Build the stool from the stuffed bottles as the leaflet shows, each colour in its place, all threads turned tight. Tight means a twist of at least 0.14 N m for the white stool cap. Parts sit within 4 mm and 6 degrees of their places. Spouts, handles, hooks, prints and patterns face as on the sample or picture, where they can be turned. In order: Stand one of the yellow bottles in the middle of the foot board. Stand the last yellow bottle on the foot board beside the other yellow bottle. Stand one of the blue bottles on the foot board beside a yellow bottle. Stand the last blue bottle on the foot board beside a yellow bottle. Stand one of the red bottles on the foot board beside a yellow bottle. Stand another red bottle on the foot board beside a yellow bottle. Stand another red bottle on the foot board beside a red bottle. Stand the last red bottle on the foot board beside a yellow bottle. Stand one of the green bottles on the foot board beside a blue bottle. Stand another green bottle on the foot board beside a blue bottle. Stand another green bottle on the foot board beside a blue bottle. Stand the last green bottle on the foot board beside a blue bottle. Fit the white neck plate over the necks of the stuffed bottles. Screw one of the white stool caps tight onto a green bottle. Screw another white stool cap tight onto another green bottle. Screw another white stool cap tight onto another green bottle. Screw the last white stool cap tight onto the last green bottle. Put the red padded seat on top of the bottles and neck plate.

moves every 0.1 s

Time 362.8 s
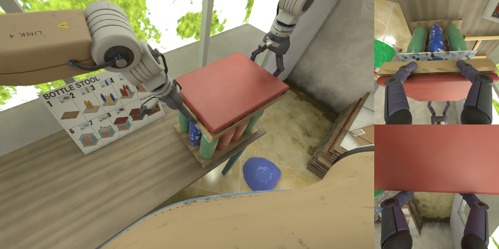C557 R575599377497600498447500585084t500449646i500550647e583516323 L499599329536590522447500585084t500551646i500450647e431523280 E479556

R493497494500500501500
hold
hold
R492501494 L506498501
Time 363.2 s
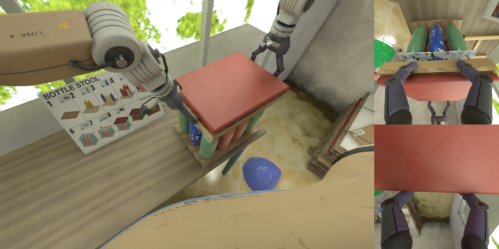C557 R575599377497600499447500585084t500449646i500550647e583516323 L499599329536590523447500585084t500551646i500450647e431523280 E479556

R491505494 L506503500
R491510494499499501500 L506509500i500503500
R491514494 L505512500502499497500i500503500
R491514494 L505511500
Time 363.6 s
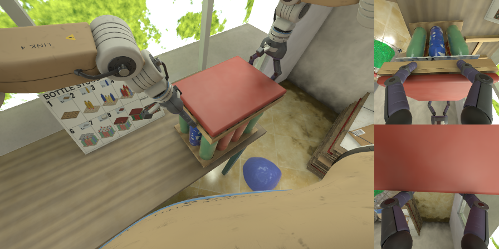C557 R574604377497600498446500584084t500449646i500550647e583519324 L499605329537590523446500584084t500551646i500450647e430527280 E479556

R492511493 L506509501502499498500
R493508493 L506507501
R493507494i500501499 L506504501
R492505494t500499499 L506503502
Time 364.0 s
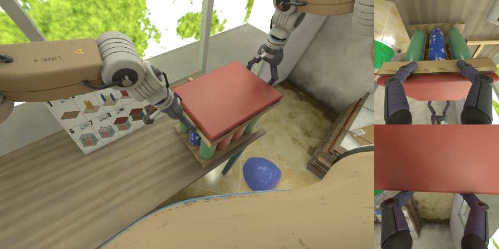C557 R574610377497600498446500584084t500449646i500550647e584522325 L499610328537590523446500584084t500551646i500450646e430530281 E479556

R492503495 L506502502
R492501494
hold
Rt500499500 L506496502
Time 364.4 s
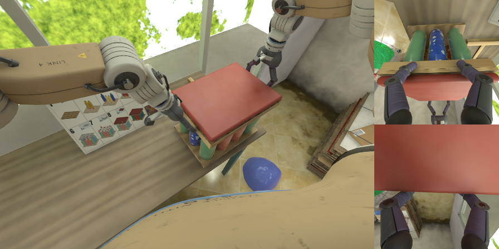C557 R574611377497600498446500584084t500450645i500550646e584523325 L499611328537590523446500584084t500551646i500450646e430531281 E479556

Ri500502500
hold
R494499495 L505497502
R495500496t500499501 L504498501
R498500498i500501501 L503498499
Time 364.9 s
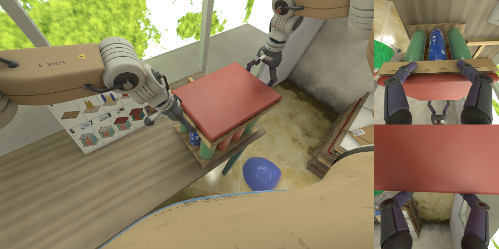C557 R574611377497600498446500584084t500449646i500550646e584524325 L499611329538590524446500584084t500551646i500450646e430531281 E479556

R502499499 L501498498
R505499500 L498498497
R506499501t500501500i500499500 L494498495
R507497502t500506500i500492500 L490498492i500500501
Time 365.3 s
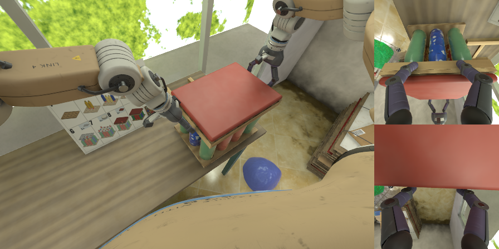C557 R577611378496600498446500584085t500449646i500550647e582525326 L498611327538589525446500584081t500550646i500452647e428531281 E479556

R507495501t500501500i500498500 L487495491t500501500i500498500
R505488497t500505500i500494500 L486488490e488490498
R502480492t500498500i500503500e504493498 L485481489e486484497
R500472486 L482474487
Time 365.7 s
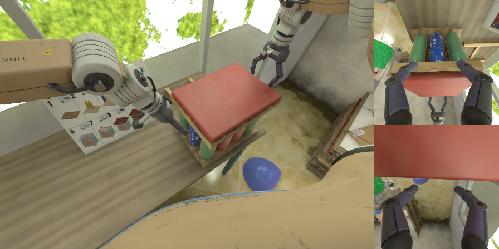C557 R579606378496600498446500584078t500452646i500547647e583523325 L492606323538589525446500584083t500551646i500451647e421527279 E479556

R499467483 L481471485
R498463482 L481469486
R498464482 L483472488
R498464483e505477490 L487479491
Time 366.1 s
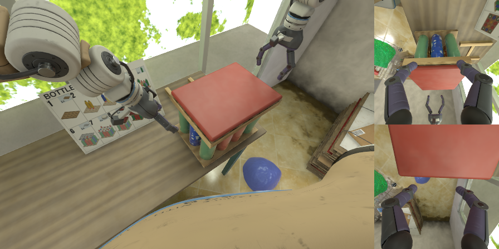C557 R578590372496600498446499584082t500450646i500549647e591513320 L484593319538589525446500584083t500551646i500450647e411519276 E479556

R498469484e501477491 L492487494
R498476488e498483493 L496493496
R499486492
R499492495
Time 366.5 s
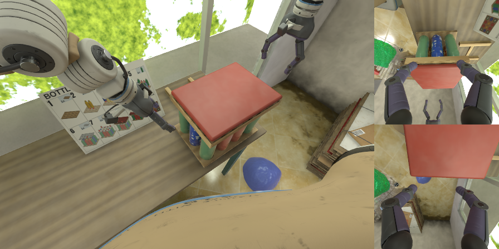C557 R578582368496600498446500584083t500450646i500549647e592505317 L483591318538589525446500584083t500551646i500450647e409517275 E479556

hold
hold
hold
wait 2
R498498497 L498498498
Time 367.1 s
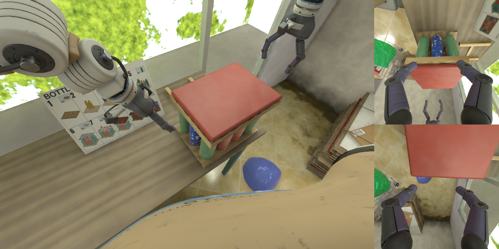C557 R578581368496600498446500584083t500450646i500549647e592505316 L483591318538589525446500584083t500551646i500450647e409517275 E479556

R497498497 L497499497
hold
L499499498
hold
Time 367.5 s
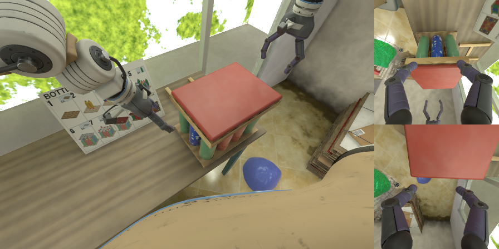C557 R577581368496600498446500584083t500450646i500549647e592505316 L482591318538589525446500584083t500551646i500450647e408517275 E479556

hold
hold
hold
hold
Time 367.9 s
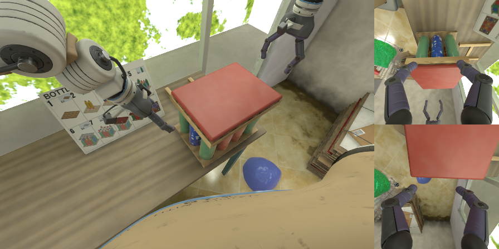C557 R577581368496600498446500584083t500450646i500549647e592505316 L482591318538589525446500584083t500551646i500450647e408517275 E479556

hold
hold
hold
hold
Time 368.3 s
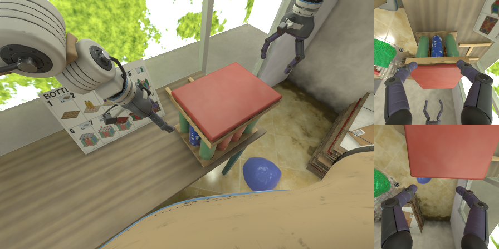C557 R577581368496600498446500584083t500450646i500549647e592505316 L482591318538589525446500584083t500551646i500450647e408517275 E479556

done
